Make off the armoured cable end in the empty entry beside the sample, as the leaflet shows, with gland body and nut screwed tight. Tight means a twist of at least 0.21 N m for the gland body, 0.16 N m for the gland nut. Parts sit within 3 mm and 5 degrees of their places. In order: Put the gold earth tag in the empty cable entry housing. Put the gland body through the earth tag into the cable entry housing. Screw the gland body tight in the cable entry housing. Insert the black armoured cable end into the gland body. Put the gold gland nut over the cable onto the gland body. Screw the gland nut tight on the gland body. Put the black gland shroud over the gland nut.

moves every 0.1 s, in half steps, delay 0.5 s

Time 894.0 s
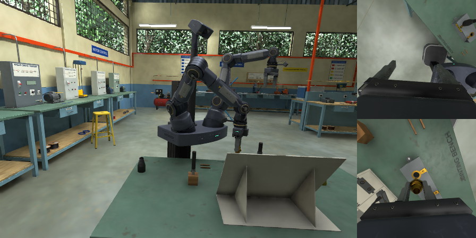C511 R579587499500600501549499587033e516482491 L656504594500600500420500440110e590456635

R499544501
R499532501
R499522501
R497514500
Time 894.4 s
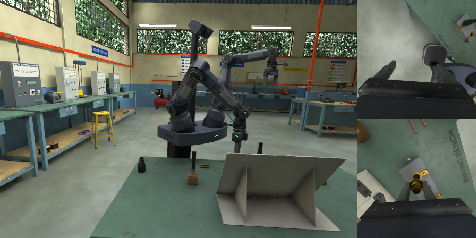C511 R579596499500600501549499587033e520486488 L656504594500600500420500440110e590456635

R497514500
hold
hold
hold
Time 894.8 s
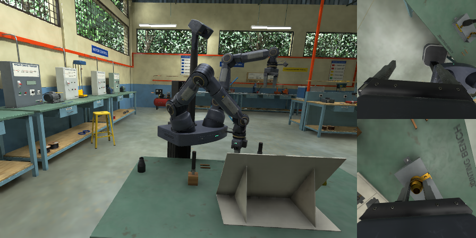C511 R579604499500600501549499587033e524490487 L656504594500600500420500440110e590456635

R499500501499548501500
R497500503499596501500
R497500503499616501500
R497500503499616501500
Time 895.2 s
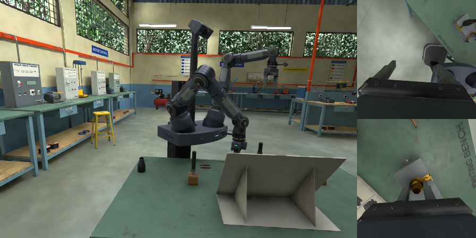C511 R579606499500600501549499587033e525491487 L656504594500600500420500440110e590456635

R497500503499614501500
R497500503499614501500e532478541
R497500503500614503500
R497500503500614503500
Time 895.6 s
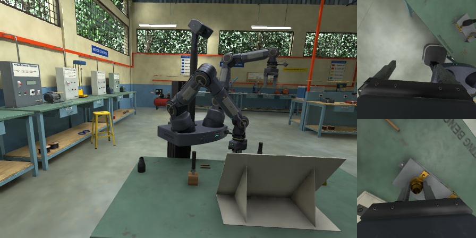C511 R579606499500600501589499546033e528488491 L656504594500600500420500440110e590456635

R497500503500616503500
R497500503501616501500
R497500503501614501500
R497500503501614501500
